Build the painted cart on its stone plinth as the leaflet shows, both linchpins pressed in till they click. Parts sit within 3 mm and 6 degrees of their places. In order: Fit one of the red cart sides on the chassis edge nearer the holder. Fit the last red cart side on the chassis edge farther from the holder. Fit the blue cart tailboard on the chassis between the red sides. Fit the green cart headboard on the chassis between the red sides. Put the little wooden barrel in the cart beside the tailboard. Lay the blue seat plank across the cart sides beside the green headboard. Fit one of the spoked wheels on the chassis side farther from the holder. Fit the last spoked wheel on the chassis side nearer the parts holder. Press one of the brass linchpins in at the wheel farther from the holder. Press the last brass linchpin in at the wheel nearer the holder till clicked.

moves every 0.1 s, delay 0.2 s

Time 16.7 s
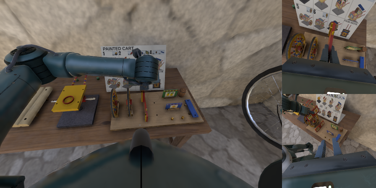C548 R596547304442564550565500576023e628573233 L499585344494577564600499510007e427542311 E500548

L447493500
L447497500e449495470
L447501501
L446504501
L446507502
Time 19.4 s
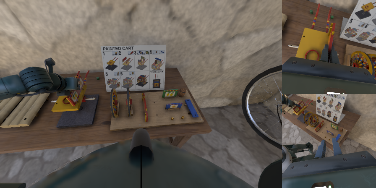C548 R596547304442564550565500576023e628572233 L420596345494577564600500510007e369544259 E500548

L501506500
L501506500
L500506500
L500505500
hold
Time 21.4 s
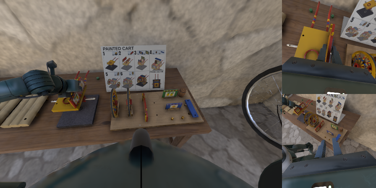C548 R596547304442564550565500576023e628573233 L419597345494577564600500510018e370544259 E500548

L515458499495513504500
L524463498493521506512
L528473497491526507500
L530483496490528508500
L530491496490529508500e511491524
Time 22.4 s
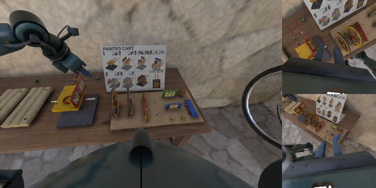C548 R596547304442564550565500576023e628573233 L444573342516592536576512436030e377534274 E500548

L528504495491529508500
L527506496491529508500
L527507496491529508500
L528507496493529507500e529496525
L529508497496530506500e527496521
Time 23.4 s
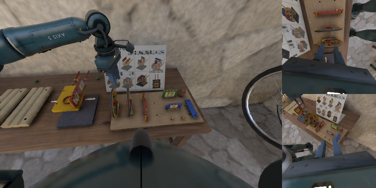C548 R596547304442564550565500576023e628573233 L475580338507600499473501404030e404532302 E500548

L529515499502531501500
L530516499502531501500
L530518499501531501500
L529520499501531502500
L529525499502531502500
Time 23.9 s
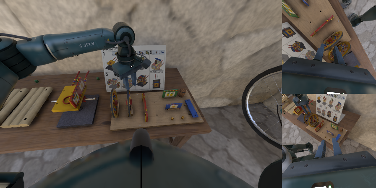C548 R596547304442564550565500576023e628573233 L491588338504600498425501434030e419536309 E500548

L529529500502530501500
L525536500501527501500
L520540500501521500500
L512536499501512500500
L505526500500505500500
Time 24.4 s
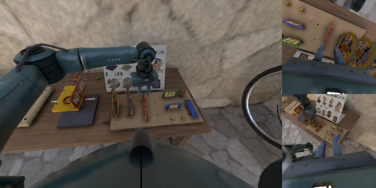C548 R596547304442564550565500576023e628573233 L505604337500600499402499482030e434543312 E500548

L501513500
hold
hold
hold
L498510502501500500500
L498521504
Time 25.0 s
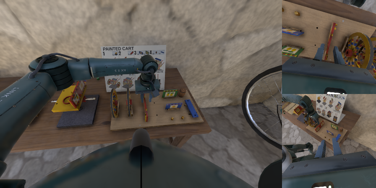C548 R596547304442564550565500576023e628573233 L508614337500600499400500490030e438549312 E500548

L498528505
L499527505
L499524504501500500500
L500519503
L500512501
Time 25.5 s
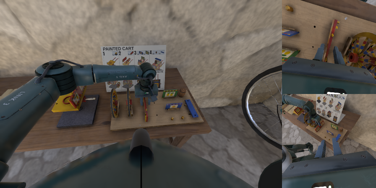C548 R596547304442564550565500576023e628573233 L507624339500600500401500490030e439554311 E500548

hold
hold
L500499501500500500470
hold
L500500500
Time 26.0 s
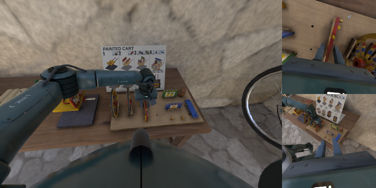C548 R596547304442564550565500576023e628573233 L507630340500600501400500490030e440556311 E500548

hold
hold
hold
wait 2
L500490500
L500478500
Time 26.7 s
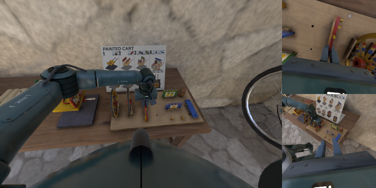C548 R596547304442564550565500576023e628573233 L507630340500600501400500490007e440556311 E500548

L499465500500499500500
L499457499
L497451500500497500500
L494447500499495500500
L489447500499491500500
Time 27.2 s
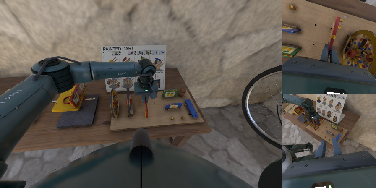C548 R596547304442564550565500576023e628573233 L506616340500600501401500489007e438550312 E500548

L484448499499487499500
L477452499499482499500
L471455500499477499500
L466460500499473499500
L463466500498470499500e467482488
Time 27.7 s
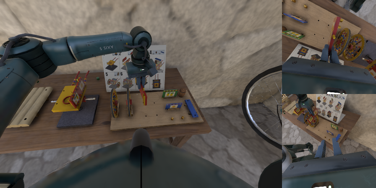C548 R596547304442564550565500576023e628573233 L499588340501600500405501469007e429536311 E500548

L461473500498468498500e466485486
R500500500 L460478500499468498500
L460482500499468499500
L461485500498468499500
L461488500498468499500
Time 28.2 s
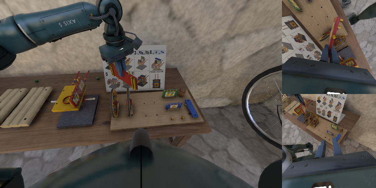C548 R596547304442564550565500576023e628572233 L479571340504600499436502423007e411527305 E500548

L460491500499467499500
L460494500499467499500
L460495501499468499500
L460497501498468499500
L460499500498468500500
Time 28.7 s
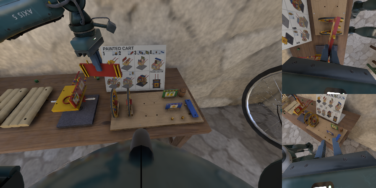C548 R596547304442564550565500576023e628573233 L458565340507600500491501400007e396526295 E500548

L459500500499468501500
L459502500499468502500
L460504501498468501500e485500482
L460505501498468501500
L459507500499468502500
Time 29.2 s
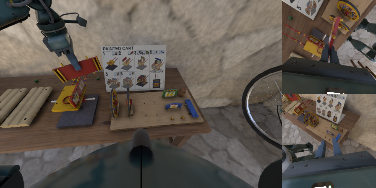C548 R596547304442564550565500576023e628573233 L435564340506600502550499413007e384528284 E500548

L459510500499468502500
L459512500498468501500
L459515500498468501500
L459521500499468502500
L462527500499469502500
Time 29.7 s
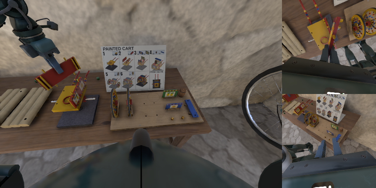C548 R596547304442564550565500576023e628573233 L413569340503600501590498457007e377530275 E500548

L468536500499474501500
L476541500499481501500
L486537500499489500500
L495527500500496500500
L500514500
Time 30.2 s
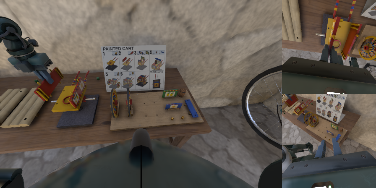C548 R596547304442564550565500576023e628573233 L395586340500600499600500506007e373536269 E500548

hold
hold
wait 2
L500500500
L500502500
L500505500
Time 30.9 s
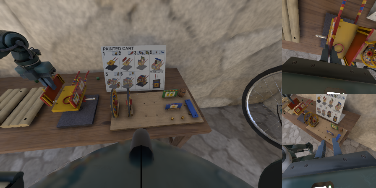C548 R596547304442564550565500576023e628573233 L394593340500600499599500510007e373538268 E500548

L501506499
L501505499e500498499
L500504499e500498500
L500503500e500499500
L500504500
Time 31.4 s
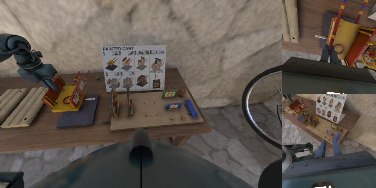C548 R596547304442564550565500576023e628573233 L394595340500600499600500510007e373538268 E500548

L500504500
L500505500
L500505500
L500505500
L500505500
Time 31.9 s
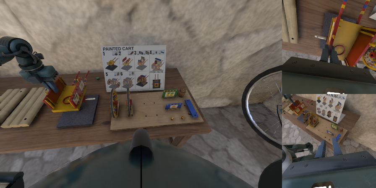C548 R596547304442564550565500576023e628573233 L394598340500600499600500510007e373538268 E500548

L500505500
L500505500
L500504500
hold
hold
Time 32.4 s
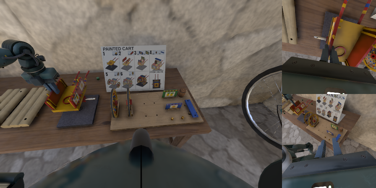C548 R596547304442564550565500576023e628573233 L394600340500600499600500510007e373539268 E500548

L500500500500500500500
hold
hold
hold
L500500500500500500511
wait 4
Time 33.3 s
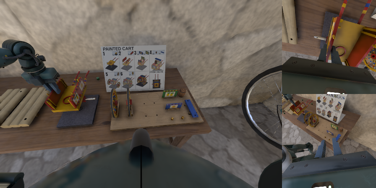C548 R596547304442564550565500576023e628573233 L394600340500600499600500510018e373539268 E500548

hold
L500491500
L500481500500501500500
L501469498502503499500
L502461494504504498514
L503460489507507497500
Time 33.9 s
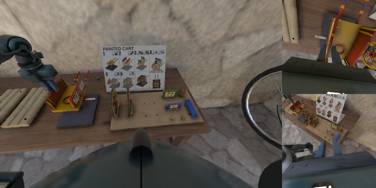C548 R596547304442564550565500576023e628573233 L394595340500600499600500509018e373538268 E500548

L504464486510511496500
L505470485511513495500
L506474485512513495500
L506478485512512495500
L506479484511512495500
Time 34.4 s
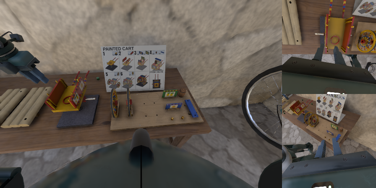C548 R596547304442564550565500576023e628573233 L396574332509598517599493488032e368536253 E500548

L506481484511512495500
L506482485511512495500
L506483484511513495500
L506483484512513495500
L506483484512512495500
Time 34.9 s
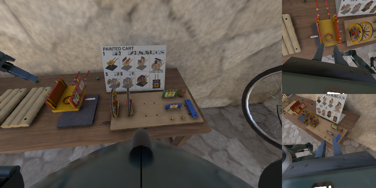C548 R596547304442564550565500576023e628573233 L399565325522592532594489466032e366538241 E500548

L506483483511512495500
L506484483511513495500
L506485484511513495500e503511477
L506486483511512495500e504513479
L506486483511512495500
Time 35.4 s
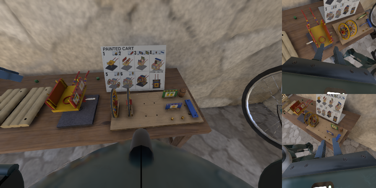C548 R596547304442564550565500576023e628573233 L402555316539581544582492443032e366541226 E500548

L506486483511512495500
L506487484510511495500
L504490488508509497500
L503494492506507498500
L502497496
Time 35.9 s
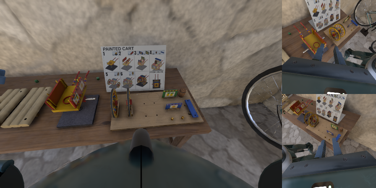C548 R596547304442564550565500576023e628573233 L405548307556567549567498426032e369547215 E500548

L500499498501501499500
hold
hold
hold
B500503502
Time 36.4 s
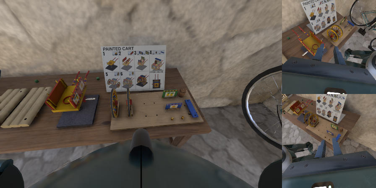C548 R596547304442564550565500576023e628573233 L406547305559564549564500423032e369549213 E500548

B500509504
B500515507
B500521511
B501525514
B501530515
B500533516
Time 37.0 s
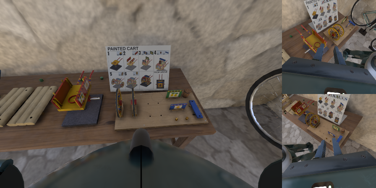C548 R596547304442564550565500576023e628573233 L406547305559564549564500423032e369549213 E500548

B500535518
B500535519
B500535518
B500533517
B501531516
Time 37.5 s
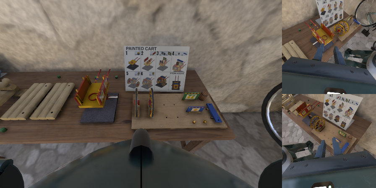C548 R596547304442564550565500576023e628573233 L406547305559564549564500423032e369549213 E500548

B501528515
B500524512
B500518509
B500512506
B500506503
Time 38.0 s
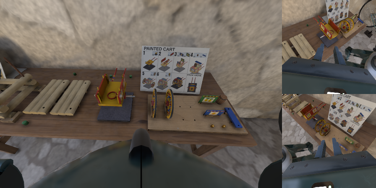C548 R596547304442564550565500576023e628573233 L406547305559564549564500423032e370549213 E500548

hold
hold
hold
hold
R500502501
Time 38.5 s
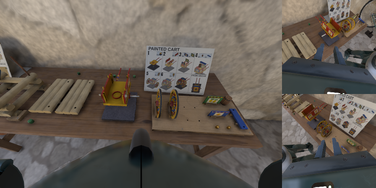C548 R596547304442564550565500576023e628573233 L406547305559564549564500423032e369549213 E500548

R503511504500497499500
R506523507499494498500e499502492
R508535511499491498500e499500488
R510542514499489497500
R512546516499488497500
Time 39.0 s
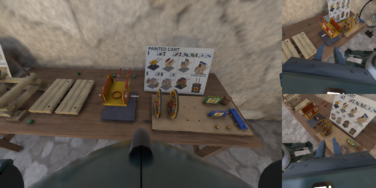C548 R597552305440565547561499579023e628574232 L406547305559564549564500423032e369549213 E500548

R512547516499488497500
R512547515499488496500
R512547515499488496500
R513546515499488496500
R513547516499488496500
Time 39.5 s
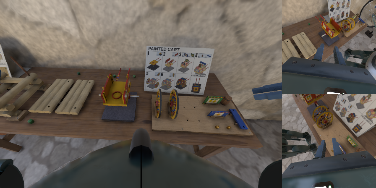C548 R603577313435569531542499591023e627574231 L406547305559564549564500423032e369549213 E500548

R513547515499488496500
R512546515499488497500e498501526
R512546514499489497500e492511530
R511544514499489497500
R508535510499491497500
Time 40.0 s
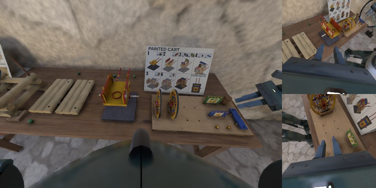C548 R610602321434574514520499598023e629571241 L406547305559564549564500423032e369549213 E500548

R506523507499494497500
R503512504
hold
R500501500500500500500
hold
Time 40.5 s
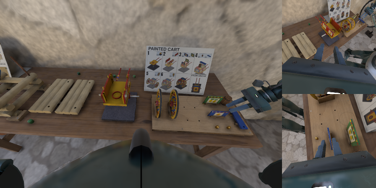C548 R614618326436577504506500600023e624575254 L406547305559564549564500423032e369549213 E500548

hold
R496508500
R491516501
R488522502499500500500
R488522502
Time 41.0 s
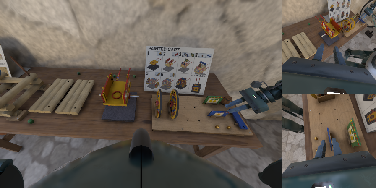C548 R612620326436577503505500600023e624576254 L406547305559564549564500423032e369549213 E500548

R489519501
R492515500
R495509500
hold
hold
